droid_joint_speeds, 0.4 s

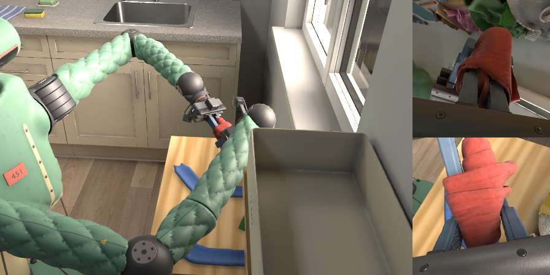R joints 84 1 -74 81 -61 85 -62, 647 336 165, -54 40 -74, 60 80 0, 43. L joints 121 90 -116 136 76 -30 -150, 636 342 189, 72 -54 -44, 52 83 -17, 9. Torso joints 463. Camera 897 -750 933, -23 79 -56, 96 29 3

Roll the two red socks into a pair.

[0.00, 0.00, 0.00, 0.00, 0.00, 0.00, 0.00, 0.61, -0.03, 0.01, 0.03, 0.01, 0.00, -0.01, -0.53, 0.91, 0.000]
